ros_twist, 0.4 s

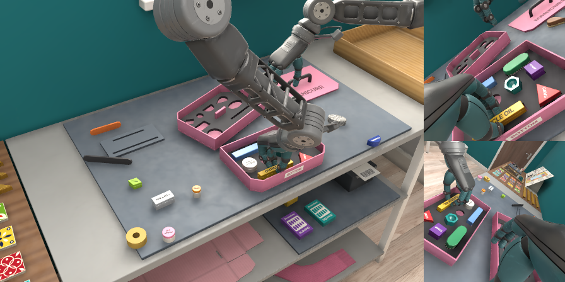R 99 132 887, 0 0 -100, -2 100 0, 73, tips 15 3 124, 24 91 126, 6 91 125, -10 40 66. L -78 285 800, -5 -1 -100, -100 0 5, 10, tips 15 -35 124, 23 -60 125, 7 -60 125, -10 -42 56. Base. Camera -688 843 1560, 66 -40 -64, -52 -86 0

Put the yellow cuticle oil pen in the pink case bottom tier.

right_twist: {linear: {x: 0.000, y: 0.000, z: 0.000}, angular: {x: 0.00, y: 0.00, z: 0.00}}
right_gripper: {position: 0.073}
right_thumb: {thumb_x: 0.000, thumb_y: 0.000, thumb_z: 0.000}
right_index: {index_x: 0.000, index_y: 0.000, index_z: 0.000}
right_middle: {middle_x: 0.000, middle_y: 0.000, middle_z: 0.000}
right_ring: {ring_x: 0.000, ring_y: 0.000, ring_z: 0.000}
left_twist: {linear: {x: 0.002, y: 0.000, z: -0.010}, angular: {x: 0.00, y: 0.00, z: 0.00}}
left_gripper: {position: 0.000}
left_thumb: {thumb_x: 0.000, thumb_y: 0.000, thumb_z: 0.000}
left_index: {index_x: 0.000, index_y: 0.000, index_z: 0.000}
left_middle: {middle_x: 0.000, middle_y: 0.000, middle_z: 0.000}
left_ring: {ring_x: 0.000, ring_y: 0.000, ring_z: 0.000}
cmd_vel: {linear: {x: 0.000, y: 0.000}, angular: {z: 0.000}}
